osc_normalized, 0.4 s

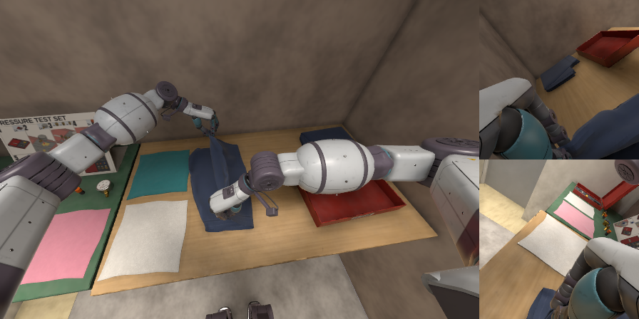R 380 14 124, 0 3 -100, 0 100 3, 0, tips 16 48 153, 25 63 155, 9 55 78. L 782 56 167, 1 -21 -98, -1 98 -21, 0, tips 23 -41 153, 31 -61 154, 7 -58 153. Base. Camera 157 -9 696, 64 -7 -77, -12 -99 0

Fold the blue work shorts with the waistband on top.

[0.005, 0.177, -0.136, -0.031, 0.004, 0.003, 1.00, 0.000, 0.000, 0.000, 0.000, 0.000, 0.000, 0.000, 0.000, 0.000, 0.003, 0.284, -0.222, -0.134, -0.001, -0.022, 1.00, 0.000, 0.000, 0.000, 0.000, 0.000, 0.000, 0.000, 0.000, 0.000, 0.000, 0.000, 0.000]
